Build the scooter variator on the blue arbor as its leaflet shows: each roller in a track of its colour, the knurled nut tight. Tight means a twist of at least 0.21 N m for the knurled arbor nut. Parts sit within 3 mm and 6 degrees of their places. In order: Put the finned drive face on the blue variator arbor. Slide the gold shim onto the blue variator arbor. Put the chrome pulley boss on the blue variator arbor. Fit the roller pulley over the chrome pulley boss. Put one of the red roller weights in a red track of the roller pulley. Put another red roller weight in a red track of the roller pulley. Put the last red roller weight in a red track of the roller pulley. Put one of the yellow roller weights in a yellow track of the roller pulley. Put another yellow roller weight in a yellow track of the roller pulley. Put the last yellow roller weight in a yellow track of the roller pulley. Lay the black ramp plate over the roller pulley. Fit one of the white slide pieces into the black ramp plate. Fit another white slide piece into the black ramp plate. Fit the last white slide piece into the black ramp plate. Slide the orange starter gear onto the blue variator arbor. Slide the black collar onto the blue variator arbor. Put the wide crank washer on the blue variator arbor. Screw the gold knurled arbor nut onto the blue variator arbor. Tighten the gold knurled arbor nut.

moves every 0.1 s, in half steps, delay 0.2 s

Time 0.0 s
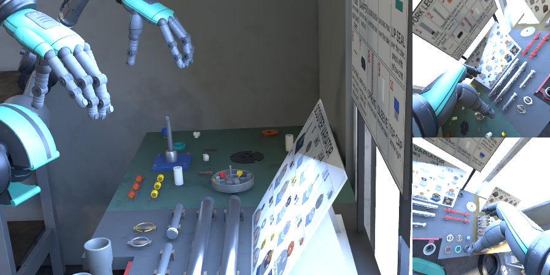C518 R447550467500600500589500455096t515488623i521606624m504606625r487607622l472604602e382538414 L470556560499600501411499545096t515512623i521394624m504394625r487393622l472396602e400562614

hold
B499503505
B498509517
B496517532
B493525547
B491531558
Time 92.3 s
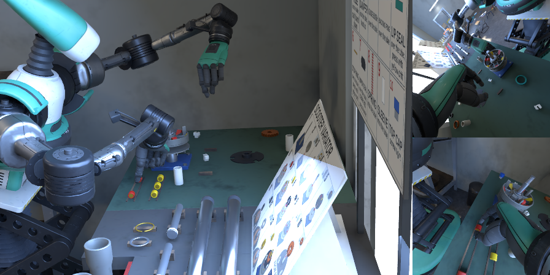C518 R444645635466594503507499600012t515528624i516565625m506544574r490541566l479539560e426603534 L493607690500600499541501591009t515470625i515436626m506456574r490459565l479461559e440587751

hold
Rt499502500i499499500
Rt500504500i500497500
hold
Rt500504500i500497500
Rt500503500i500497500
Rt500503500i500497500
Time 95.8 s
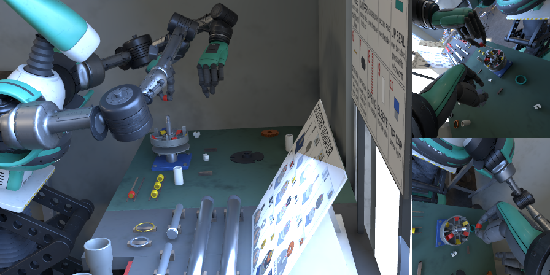C518 R465604666513597519420499560002t515535624i516559625m507545563r490543556l478542551e450585573 L493607690500600499541501591009t515470625i515436626m506456574r490459565l479461559e440587751

R500558503502496497500e497532493
R500536500501498498500e497520493
R498514499
Rt502510497
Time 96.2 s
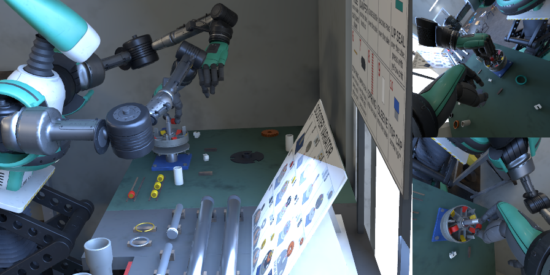C518 R467620669516596525415500552002t515535624i516559625m507545563r490543556l478542551e451595574 L493607690500600499541501591009t515470625i515436626m506456574r490459565l479461559e440587751

R501500498
hold
hold
hold
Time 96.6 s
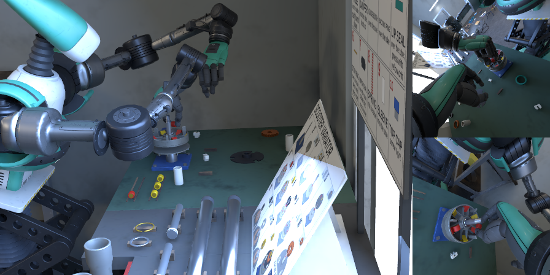C518 R467621668515596525415500552002t516535624i516559625m507545563r490543556l478542551e451596574 L493607690500600499541501591009t515470625i515436626m506456574r490459565l479461559e440587751

R500504500500506500500
R502512501500510500500
R501520498500508500500
R500524500500504500500
R500522500500502500500
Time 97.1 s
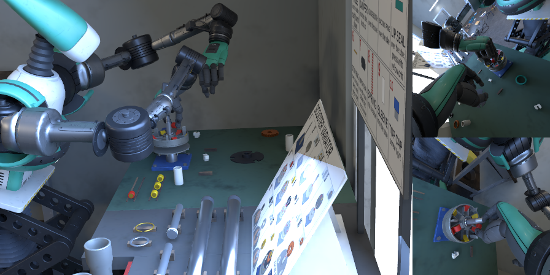C518 R468623668516596524417500555002t516535624i516559625m507545563r490543556l478542551e451597573 L493607690500600499541501591009t515470625i515436626m506456574r490459565l479461559e440587751

R500518500
hold
R498504499
hold
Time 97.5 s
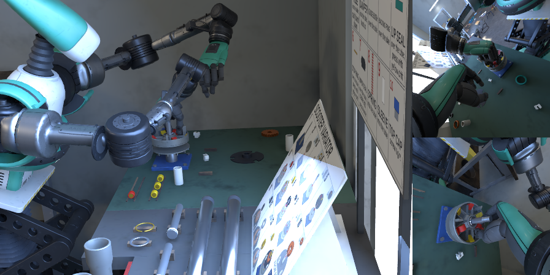C518 R468627668517596524418500557001t516536624i516559625m507545563r490543556l478542551e450599572 L493607690500600499541501591009t515470625i515436626m506456574r490459565l479461559e440587751

hold
R500500500
hold
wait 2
R500500500
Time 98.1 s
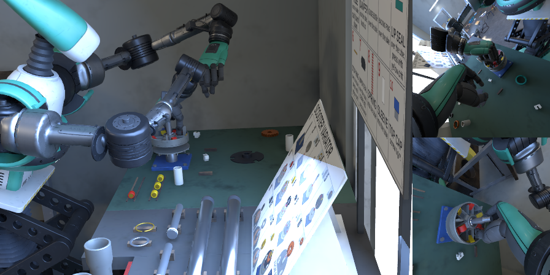C518 R468627668517596524418500557001t516535624i516559625m507545563r490543556l478542551e450599572 L493607690500600499541501591009t515470625i515436626m506456574r490459565l479461559e440587751

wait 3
Rt502509497
Rt501504499i500495499
R497502500t499500500i500501500
R497504500t500499500
Rt500499500i500502500
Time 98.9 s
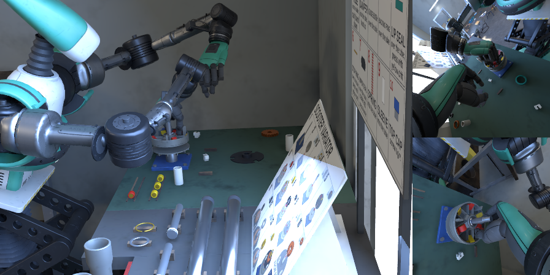C518 R468627668517596524418500557002t516535624i516559625m507545563r490543556l478542551e450599572 L493607690500600499541501591009t515470625i515436626m506456574r490459565l479461559e440587751

Rt501498500i500502500
hold
hold
Ri500501500
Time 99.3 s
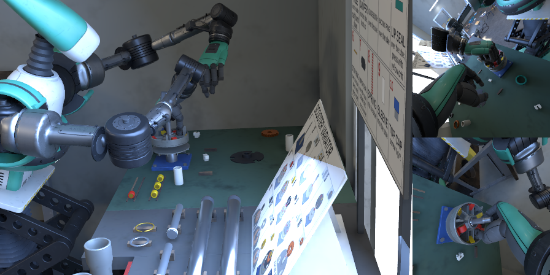C518 R467628668517596524418500557005t515533624i516561626m507545563r490543556l478542551e450600572 L493607690500600499541501591009t515470625i515436626m506456574r490459565l479461559e440587751

R500500500
hold
R500500500
hold
R500488500t501499500
R500470500
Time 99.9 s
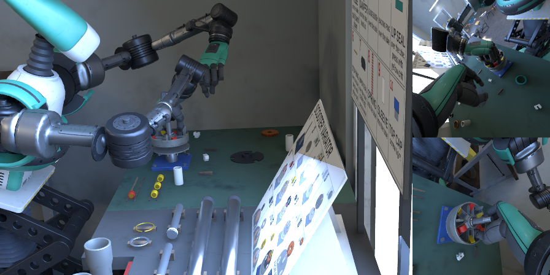C518 R467628668517596524418500557006t516532624i516562625m507545563r490543556l478542551e450600572 L493607690500600499541501591009t515470625i515436626m506456574r490459565l479461559e440587751

R504446505t500499500m500500502r500499502l500499501
R509426511500502500500i499500500m500497504r500496503l500499503
R517410497496510502500t499500500m500499506r500498506l500499503e504448515
R522398469493520507500t499500500r500499504l501498504e496438495
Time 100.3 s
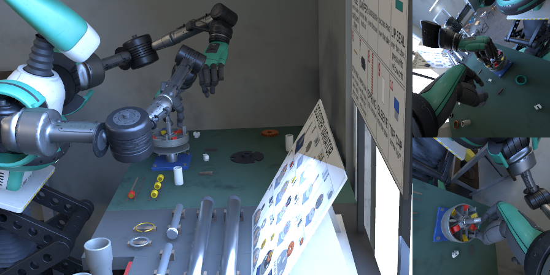C518 R468619669517596524418500557007t516531624i516562625m507545564r490542557l478541552e451597573 L493607690500600500541501591009t515470625i515436626m506456574r490459565l479461559e440587751

R532414435491528509500m500500503r500500503l501498503e489452467
R543448405491530509500t499499500m500500502r500500502l501499503e484474447
R552478390492532511500m500500502r500500502e481492437 L492502487500498500500t500503500i500498500
R554492386493530513500m500500502r500500502l500500502e479498440 L483500468500496500500
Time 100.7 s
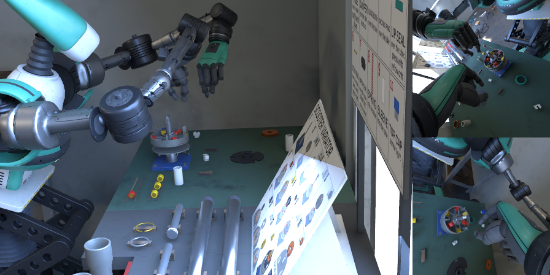C518 R474601660516597516428500570007t515531624i515563625m507543569r490540562l479539556e450586572 L493607690500600499541501591009t515470625i515436626m506456574r490459565l479461559e440586751

R554498384492530511500m499500502r500500502l500500502e476498444 L468498445500494500500
R554498384491530509500m499500502r500500502 L454498423500492500500
R553500385493528510500m500500502 L444504406500488500500
R554504386492528511500m500500502r500500501 L440508398500488500500e511498488
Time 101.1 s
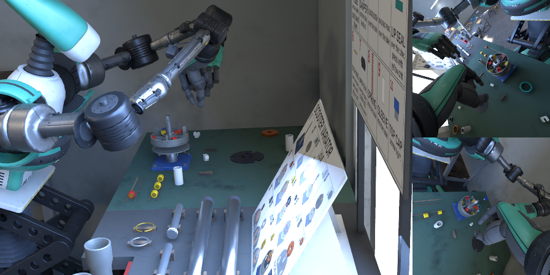C518 R486599634510599508447498585007t515530624i515563625m506543572r490540565l478539559e446585559 L488607681500600500538500593012t515473625i515434626m506456574r490459566l479461559e440587751

R548516399492528511500m500500502 L438514394500488500500e514492483
R538530419494524508500 L437522393498486499500e519494477
R525534444495516506500 L438532394498486499500e523498472
R516526467497510505500 L441538396498486499500e527500465
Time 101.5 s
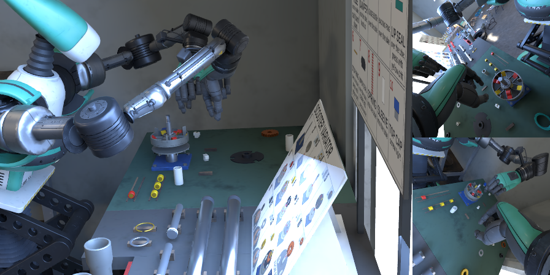C518 R497602611503600502466499594007t515530624i515562625m506543574r490540566l479539559e442585552 L475610658500600501529499596012t515473625i515434626m506456574r490459566l479461559e443586748

R508516486497506500500 L442544399497488500500e530500458
L441550401497488500500e532498449
L441550401498486499500e533494440
R499498502500500500500 L442550402498486499500e534494428
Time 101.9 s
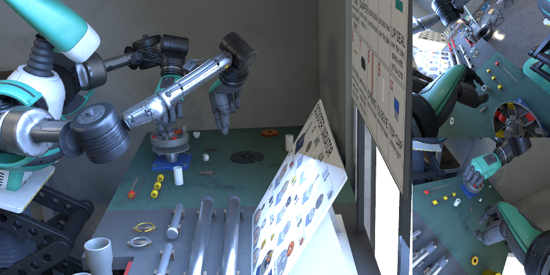C518 R500607604500600500472500596007t515530624i515562625m506543574r490540566l479539559e440587549 L462618636500600501520499598012t515473625i515434626m506456574r490459566l479461559e449585740

R500500500 L448546411498488499500e530496431
L458538425498490499500e522494435
L468528445498494499500e516498447
L480518463498496499500e510500465
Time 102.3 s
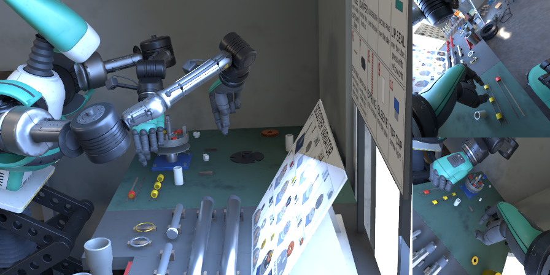C518 R500607604500600500473500596007t515530624i515562625m506543574r490540566l479539559e440587549 L450629616500600501511499599012t515473625i515434626m506456574r490459566l479461559e456584725

L491512481498496499500e504500484
hold
hold
hold
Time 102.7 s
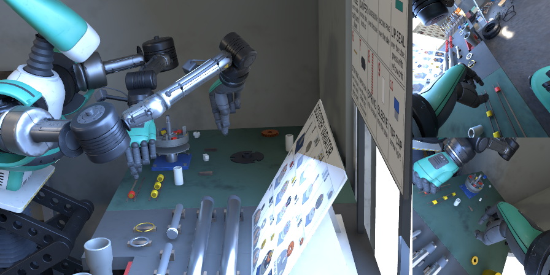C518 R500607604500600500472500596007t515530624i515562625m506543574r490540566l479539559e440587549 L446632609500600501508499600012t515473625i515434626m506456574r490459566l479461559e458583717

hold
L490518500
L479538502500502500500
L473550503
L476552503
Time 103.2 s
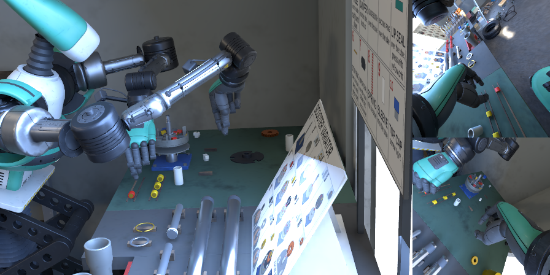C518 R500607604500600500472500596007t515530624i515562625m506543574r490540566l479539559e440587549 L446634609500600500508500600012t515473625i515434626m506456574r490459566l479461559e458584717

L484542501
L494526501e501506498
L499512502
hold
